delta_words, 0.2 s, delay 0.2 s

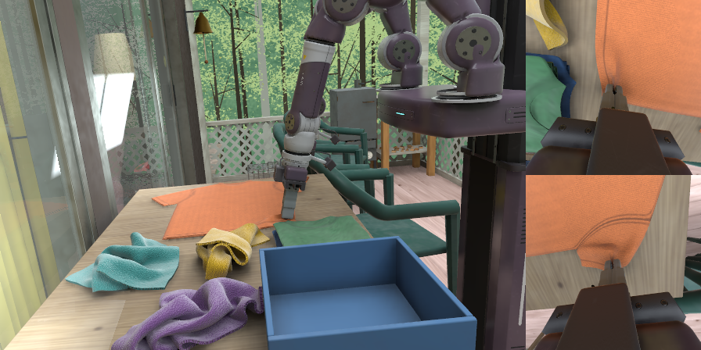R 90 340 1225, -23 97 -5, -6 4 100, 3. L 34 350 940, -21 98 -2, -5 1 100, 5. Base. Camera 373, -2 26 97, 100 8 0

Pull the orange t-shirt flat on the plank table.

R left 16 up 26 near 2 tipnear 3 tipright 4 open 1 L left 7 up 12 near 1 tipright 4 open 2 B500500500
